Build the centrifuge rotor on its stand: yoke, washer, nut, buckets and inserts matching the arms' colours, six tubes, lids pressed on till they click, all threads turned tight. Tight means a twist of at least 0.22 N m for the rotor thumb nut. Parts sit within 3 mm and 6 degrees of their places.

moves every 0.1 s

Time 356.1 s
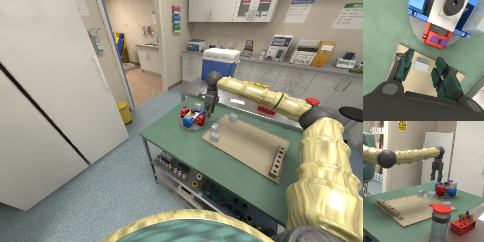C539 R545623419500600501552499586053e637578344 E488540

R514511456499498500500e528504473
R512510462e524504476
R510512468499498500500
R509511472
R507510478499499500500
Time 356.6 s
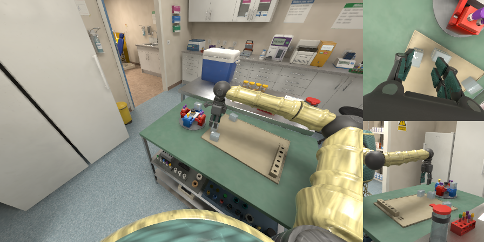C539 R552628399500600501549499587053e650579331 E488540

R505510482
R504508488
R502506493
R500503497500499500500
hold
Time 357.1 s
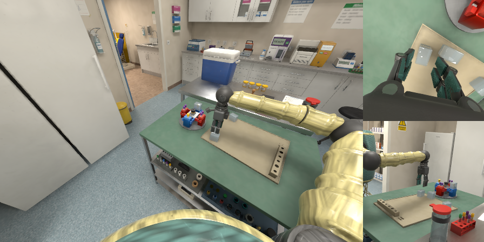C539 R554632394500600500548500588053e653580327 E488540

hold
R500505499
R501513498500501500500
R501523498
R500530499
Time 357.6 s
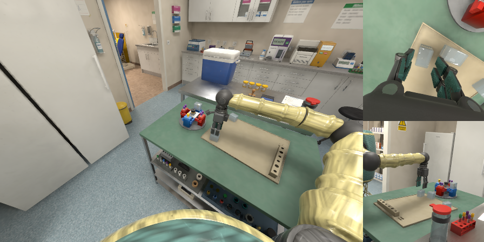C539 R554637393500600500549500587053e654581327 E488540

R500532499
R500528499
R500519500
R499511500
R499505500
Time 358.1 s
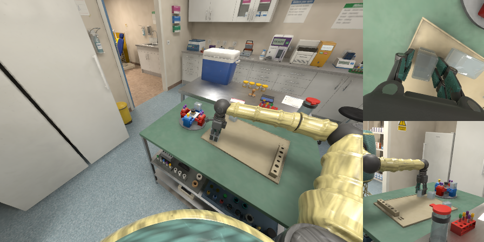C539 R554650393500600500549500587053e653584327 E488540

hold
hold
R500499499500500500471
hold
hold
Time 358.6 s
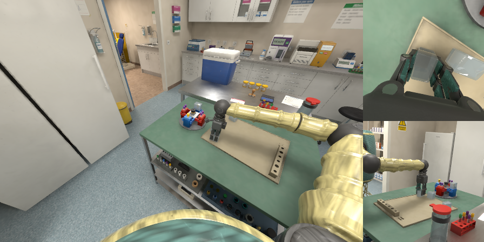C539 R554650393500600500549500587039e654584327 E488540

hold
R499499500
R497493501e498503502
R495485503
R491473507
R486463510
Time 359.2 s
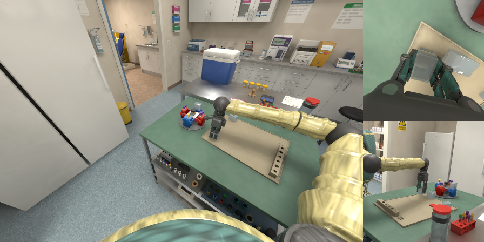C539 R552645395500600500549500587039e652584328 E488540

R481456513500501500500
R478454516
R474455519500502500500e477488525
R470459522e472488528
R466466526500502500500e468489530
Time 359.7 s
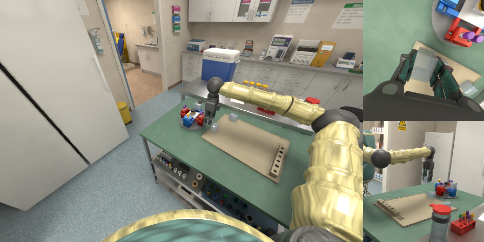C539 R540621404500600500551500586039e641576341 E488540

R462474529500502500500e463490532
R461486529500502500500e461493531
R462494529e462496528
R466499526501501500500
R470500523501502500500
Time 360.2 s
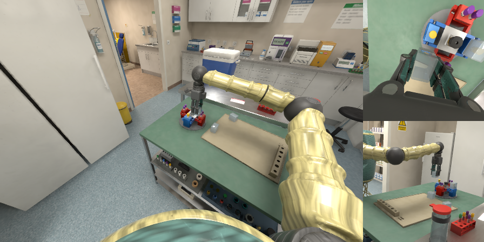C539 R521613419500600499553501585039e621573356 E488540

R474501519
R478501516501501500500
R484502512
R488502509501501500500
R492503506
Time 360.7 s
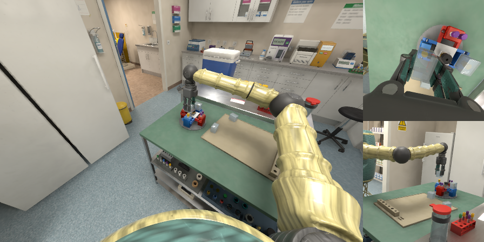C539 R510614427500600500555500583039e609572362 E488540

R496504503
R498503501
R499502500
hold
R500501499
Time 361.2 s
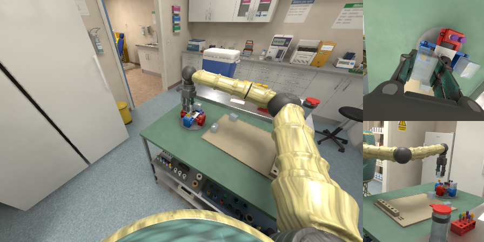C539 R509616428500600500555500583039e608572363 E488540

hold
hold
R499500500
hold
hold
hold
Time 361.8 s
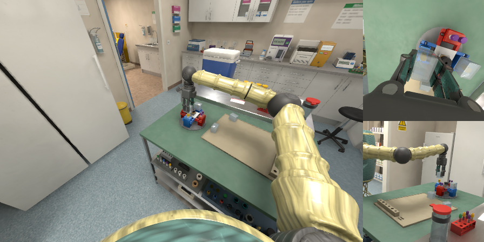C539 R509616428500600500555500583039e608572363 E488540

R500509499e501508500
R500518498500501499500
R498520498501501495500
R496515499503500491500
R493511498503500489500
